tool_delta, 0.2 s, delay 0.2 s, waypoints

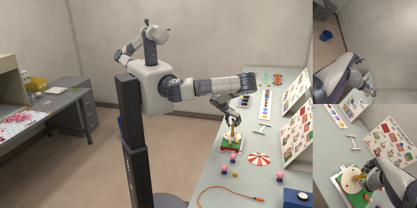R 416 859 1474, 0 100 -1, 100 0 4, 24, tips 15 27 124, 24 67 126, 6 66 126, -10 40 66, -21 39 59. L 35 329 1970, 85 -3 53, 48 -36 -80, 96, tips 15 12 123, 21 -106 124, 4 -106 125, -13 -107 122, -28 -104 102. Base. Camera 990, -3 42 91, 100 8 0

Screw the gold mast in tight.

R500500500500501470483t501513497i499490498m499492497r500500498l500501499 L500500500499500500500 B501501500
